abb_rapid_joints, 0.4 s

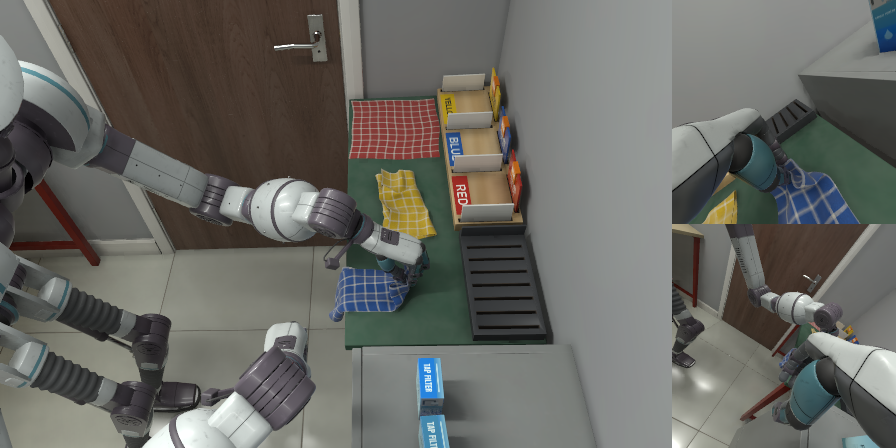R joints 78 59 -40 112 103 -83 -45, 613 -241 190, 1 0 -100, 0 100 0, 36, tips 21 30 153, 30 86 154, 6 86 155. L joints 60 13 -29 101 6 -77 27, 836 44 52, 22 -1 -98, -97 9 -22, 0, tips 17 -45 154, 26 -61 154, 6 -60 154. Torso joints 424. Base. Camera 781 -649 1125, -8 62 -78, 100 3 -8
T_ROB_R: MoveAbsJ [78.0,58.8,-40.2,111.7,102.7,-83.4,-45.1], vmax, fine, tool0;
T_ROB_R: g_MoveTo 35.8;
T_ROB_R: Set_thumb [21.2,29.9,153.0];
T_ROB_R: Set_index [29.7,85.8,154.1];
T_ROB_R: Set_middle [6.1,86.4,154.6];
T_ROB_L: MoveAbsJ [60.3,12.8,-29.3,100.7,5.6,-77.3,26.7], vmax, fine, tool0;
T_ROB_L: g_MoveTo 0.0;
T_ROB_L: Set_thumb [17.1,-45.3,154.0];
T_ROB_L: Set_index [25.9,-61.1,154.1];
T_ROB_L: Set_middle [5.8,-60.2,154.2];
Set_torso [424.4];
Set_base [0.0,0.0,0.0];

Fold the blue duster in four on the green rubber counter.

T_ROB_R: g_MoveTo 36.1;
T_ROB_R: Set_thumb [21.3,29.9,153.1];
T_ROB_R: Set_index [29.5,86.2,154.4];
T_ROB_L: MoveAbsJ [61.3,12.1,-29.2,98.6,5.4,-76.5,26.7], vmax, fine, tool0;
T_ROB_L: Set_thumb [24.5,-74.2,143.1];
T_ROB_L: Set_index [28.6,-44.7,146.9];
T_ROB_L: Set_middle [6.6,-52.8,150.2];
Set_base [0.1,0.0,0.0];
